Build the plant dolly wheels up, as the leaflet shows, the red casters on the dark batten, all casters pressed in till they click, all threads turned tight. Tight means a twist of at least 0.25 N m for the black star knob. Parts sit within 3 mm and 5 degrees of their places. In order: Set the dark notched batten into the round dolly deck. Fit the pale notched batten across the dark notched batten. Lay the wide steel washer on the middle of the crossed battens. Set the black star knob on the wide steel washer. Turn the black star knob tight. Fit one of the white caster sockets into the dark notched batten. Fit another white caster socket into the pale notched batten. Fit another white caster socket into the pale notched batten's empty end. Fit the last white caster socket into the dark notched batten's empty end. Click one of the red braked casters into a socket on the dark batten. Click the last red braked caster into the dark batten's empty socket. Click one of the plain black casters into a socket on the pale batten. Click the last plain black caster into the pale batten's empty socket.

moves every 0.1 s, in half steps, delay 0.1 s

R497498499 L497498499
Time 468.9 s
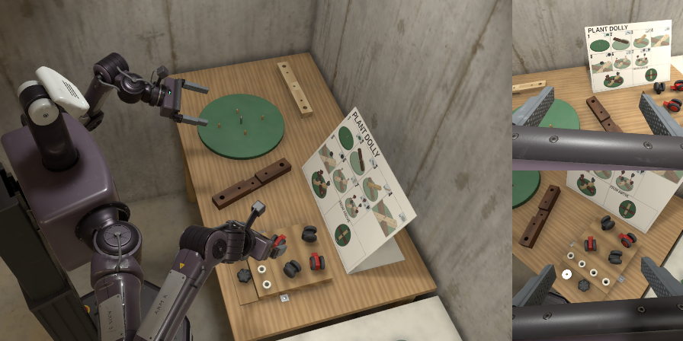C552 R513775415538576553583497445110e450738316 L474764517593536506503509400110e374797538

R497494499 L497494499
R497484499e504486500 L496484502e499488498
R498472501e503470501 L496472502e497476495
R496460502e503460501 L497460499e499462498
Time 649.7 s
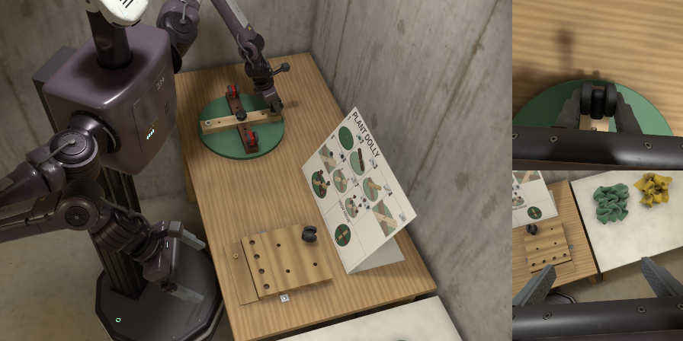C552 R479740373565576500503497400110e363703368 L531831586537592511528500404037e468705602

L496534496
L496526496
L496514496
L496506496
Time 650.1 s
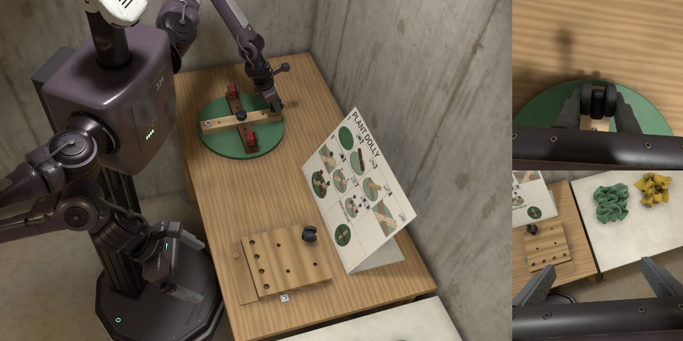C552 R479740373565576500503497400110e363703368 L531831586536592511528500404037e468705602

L496498496
hold
hold
hold
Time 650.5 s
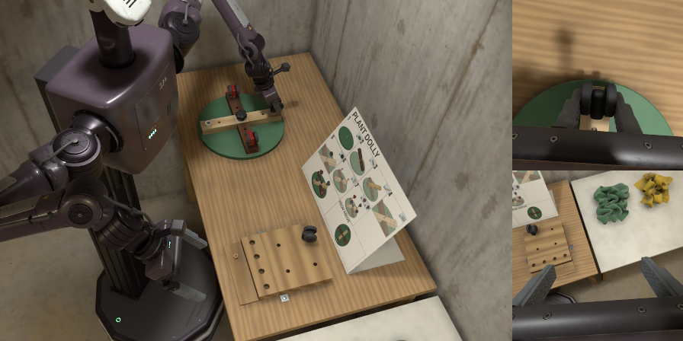C552 R480740374565576500503497400110e363703368 L531831586536593511528500404037e467704602

hold
L496498496498500501517
hold
hold
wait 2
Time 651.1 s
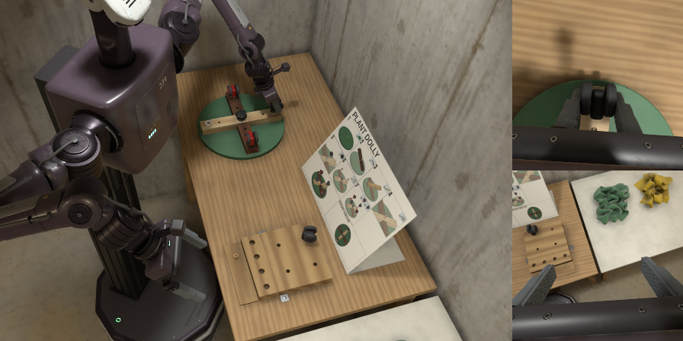C552 R480740374565576500503497400110e363703368 L531831586536593511528500404037e467704602

hold
hold
hold
hold
hold
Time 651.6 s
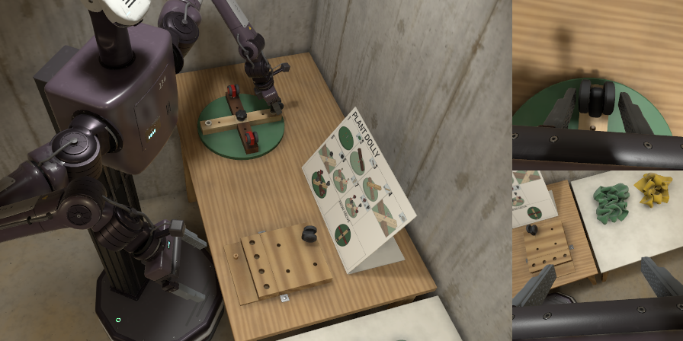C552 R480740374565576500503497400110e363703368 L530831585536593510528500404054e467704602

hold
L498498501
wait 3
L498482501
L499462498e470490503
L499448498500500500500e457484503
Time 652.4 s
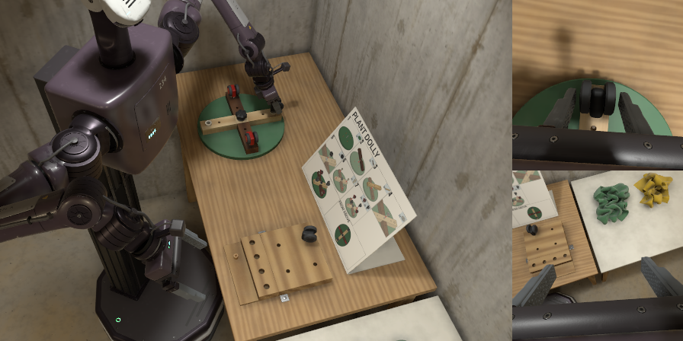C552 R480740374565576500503497400110e363703368 L530829586536593510528500404054e466703602

L498442492499502503500e461484502
L502452472e482490500
L509466446502502504500e509506500
L512482416502504508500e538522499
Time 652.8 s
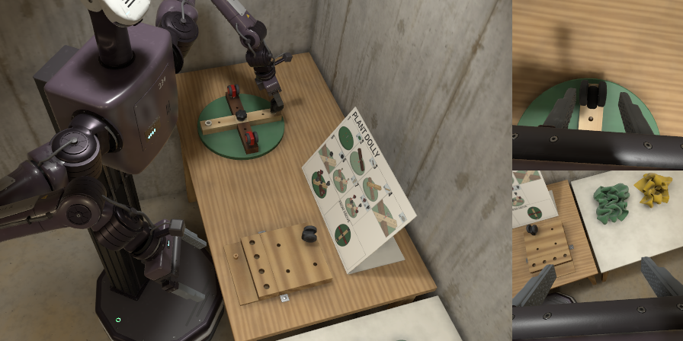C552 R480740374565576500503497400110e363703368 L531818583535593509527500404054e459700603

L517490394501506511500
L520496378500508509500
L519500372499510507503
L520500369496512502500
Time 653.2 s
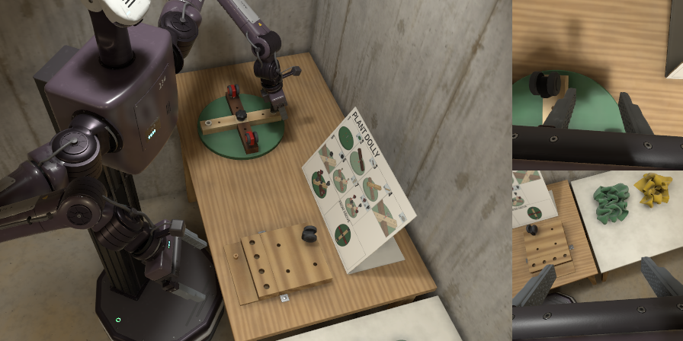C552 R480740374565576500503497400110e363703368 L534815561529595509523502403054e472707601

L522502369493514499500
L521502367490514498500
L520502369490514498504
L522502369490514498500e586532435
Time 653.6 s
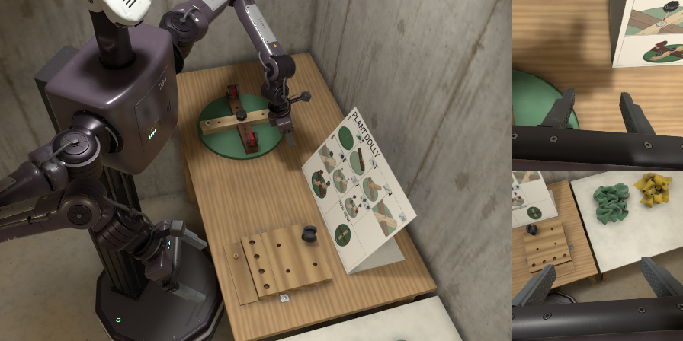C552 R480740374565576500503497400110e362703368 L539816532529596501513498401057e492716593

L522504369491514500500e584530427
L520504369493514504500e580532414
L517504371495512509500e576532400
L517502371502510517500e577522377
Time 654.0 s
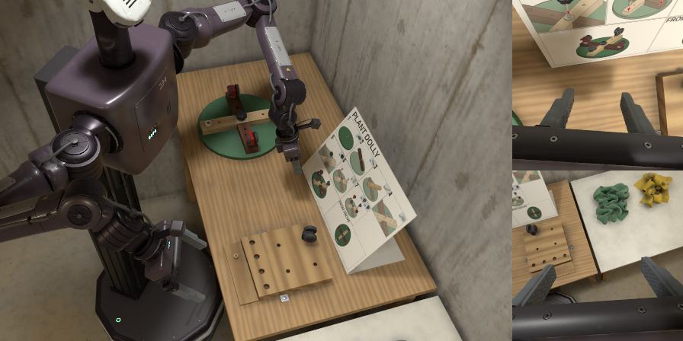C552 R480740374565576500503497400110e362703368 L544817503528596493502492400059e510723576

L514504375510508524503
L514506375512508528500
L510508377512508528500e540496333
L509510393508508521500e521490349
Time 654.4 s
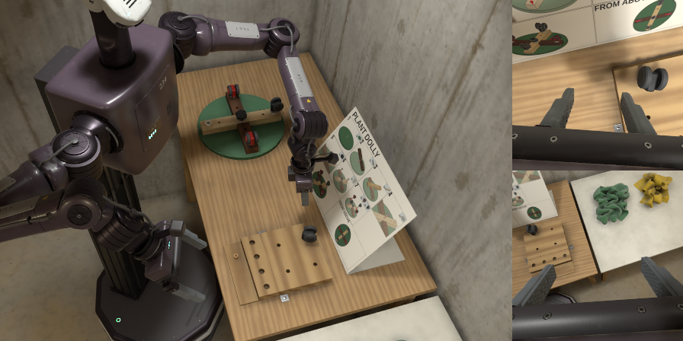C552 R480740374565576500503497400110e362703368 L548819475511599496497497400059e525728546

L510512412504506512500
L506518445
L505520473
L503514492498500501500
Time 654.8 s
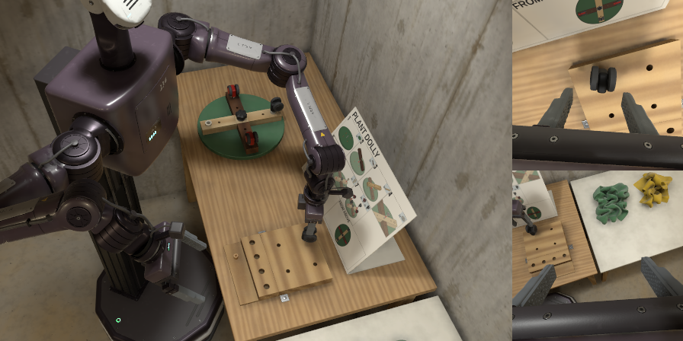C552 R480740373565576500503497400110e362703369 L550822455500600501493500400062e527728520

hold
hold
hold
hold
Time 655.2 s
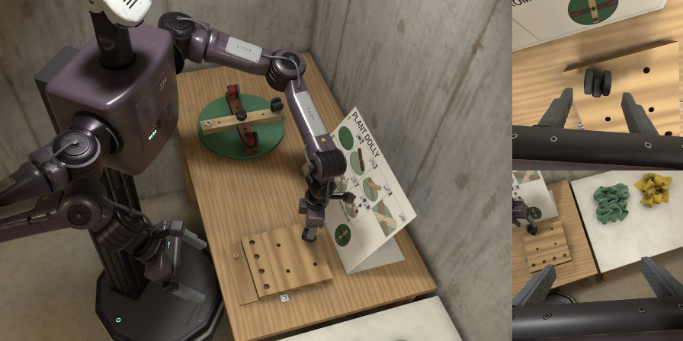C552 R480740374565576500503497400110e362703368 L551824454499600500493500400062e526729518

hold
L498498505
hold
hold
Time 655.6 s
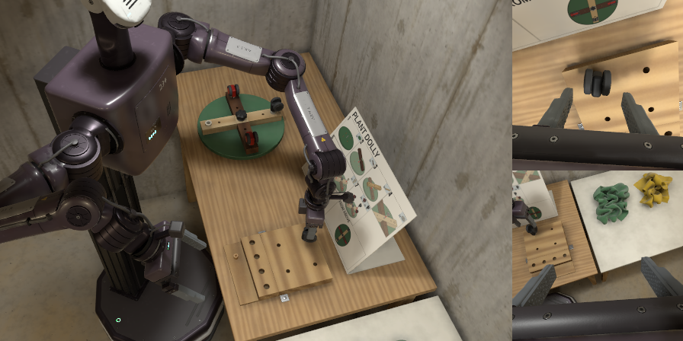C552 R480740373565576500503497400110e362703368 L551824454499600500493500400062e527729518

hold
L499516503499500498494
L499534503499500498488
L497546504
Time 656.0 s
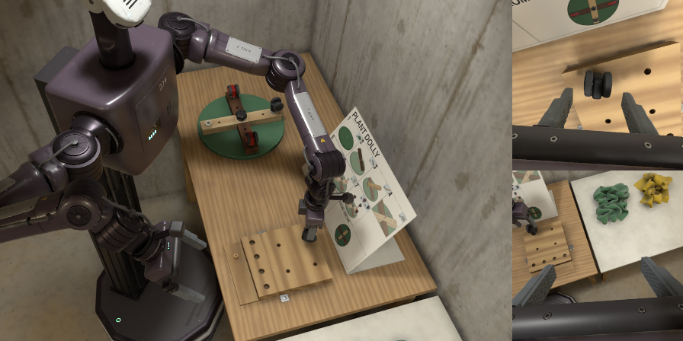C552 R480740373565576500503497400110e362703368 L551826454500600500493500400062e526729518

L500548504
L499540503
L499524503501500497500
L499512503
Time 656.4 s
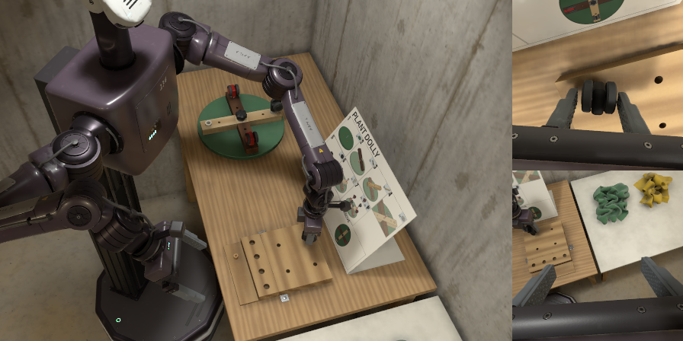C552 R480740373565576500503497400110e362703368 L551836454500600500493500400050e525734516

hold
hold
L497498504498500501460
L499498503498500501460
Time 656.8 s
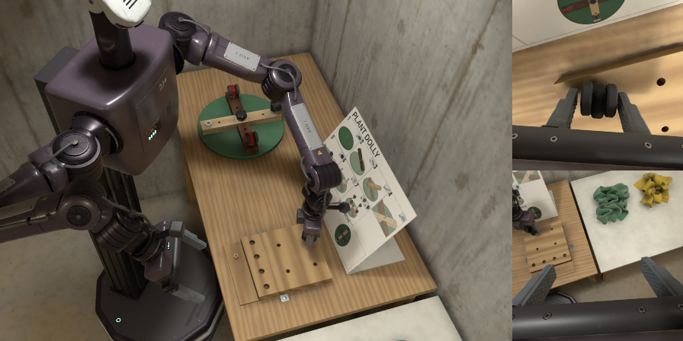C552 R480740373565576500503497400110e362703368 L551837454501600500493500400050e524735515

L499498503500500500460
hold
hold
L498498501500500500460
